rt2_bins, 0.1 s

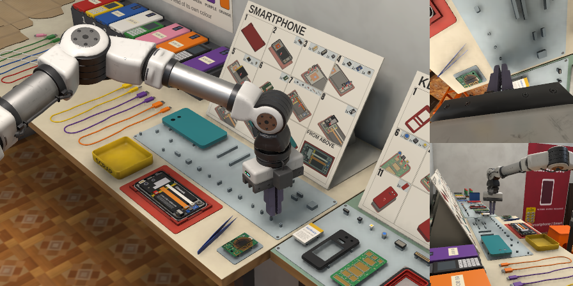R 722 -326 41, 0 -1 -100, 90 -44 1, 4. Camera -232 -897 949, 67 49 -56, 57 -82 -5

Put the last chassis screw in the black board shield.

0 128 145 128 128 128 129 241
